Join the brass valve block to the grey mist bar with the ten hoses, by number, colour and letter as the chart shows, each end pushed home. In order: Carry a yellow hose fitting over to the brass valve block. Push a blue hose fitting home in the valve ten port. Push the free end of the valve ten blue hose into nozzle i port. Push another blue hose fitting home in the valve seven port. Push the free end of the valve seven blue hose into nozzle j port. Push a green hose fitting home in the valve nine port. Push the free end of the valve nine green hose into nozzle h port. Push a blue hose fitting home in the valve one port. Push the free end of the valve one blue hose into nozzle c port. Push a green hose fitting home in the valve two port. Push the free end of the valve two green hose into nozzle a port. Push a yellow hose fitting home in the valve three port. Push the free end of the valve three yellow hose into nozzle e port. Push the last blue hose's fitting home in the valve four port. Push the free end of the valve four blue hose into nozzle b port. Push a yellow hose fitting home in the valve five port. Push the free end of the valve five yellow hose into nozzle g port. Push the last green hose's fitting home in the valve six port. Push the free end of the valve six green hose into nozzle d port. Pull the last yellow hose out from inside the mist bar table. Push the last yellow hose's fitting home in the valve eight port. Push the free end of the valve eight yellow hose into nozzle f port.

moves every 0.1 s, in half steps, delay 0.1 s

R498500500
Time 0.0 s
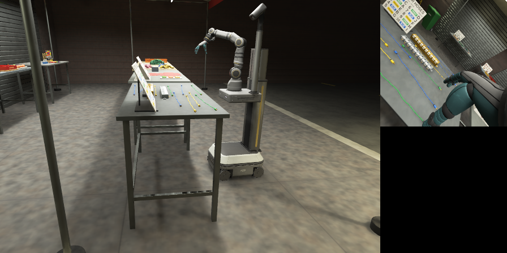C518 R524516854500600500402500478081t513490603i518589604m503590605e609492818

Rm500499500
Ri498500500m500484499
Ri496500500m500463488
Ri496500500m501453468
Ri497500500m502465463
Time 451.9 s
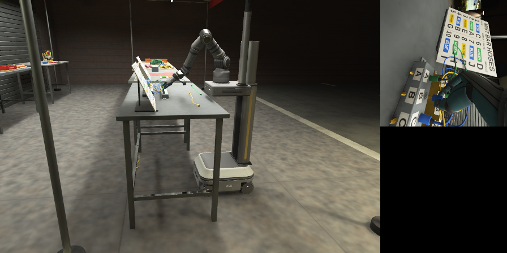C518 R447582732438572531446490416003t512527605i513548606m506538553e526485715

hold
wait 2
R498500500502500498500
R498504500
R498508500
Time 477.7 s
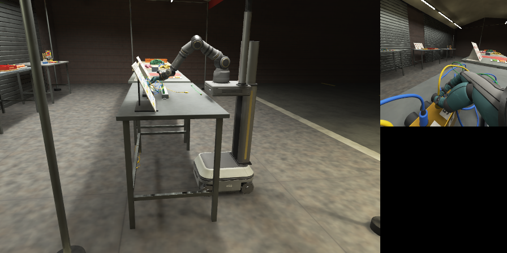C518 R415578758430570483461484591000t516532603i514547605m506536556e510495727

Rt498505499i501493498m500500501
Rt498506498i501492497
Rt498507498i501491497m500501500
Rt498508498
R500500500t498503499i501496498m500500501
R500498502t497495500i500504500m500499503
Rt497490501i499510501m500499504
R500496502t497489501i499510501
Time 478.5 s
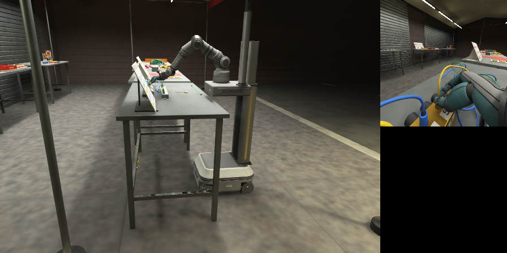C518 R415578758431570482461484591000t516531604i514548605m506537558e510495727

R502494502t497491501
R506492503t499496500m499500502
R514486504t500499500
R521476507t500501500
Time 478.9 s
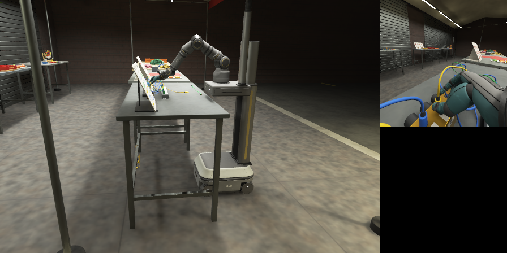C518 R415577758431570482461484591014t512520605i513557606m506536561e511494727

R539440512501502494500
R556408518502504486500
R562406517503506478500
R560426515504508474500
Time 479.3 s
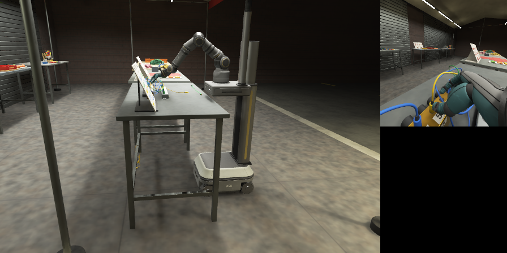C518 R420570760432572483461484591013t512521605i513558606m505536562e516488727

R556460517502510470500
R547460509502508472500e544566355
R546454503502506474500e540596344
R561444497505508466500e544606357
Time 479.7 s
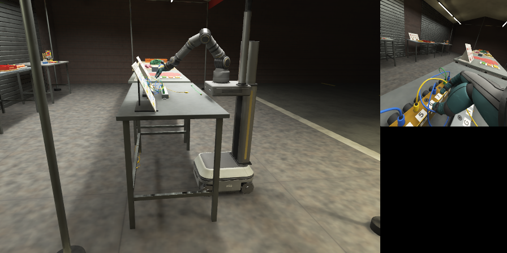C518 R430563763443582488464489592013t512521605i513558606m505536562e525485716

R587446497507512453500e545594389
R615462505511518439500e542572421
R630474511512522433500e534554446
R635486516512522431500e522548461
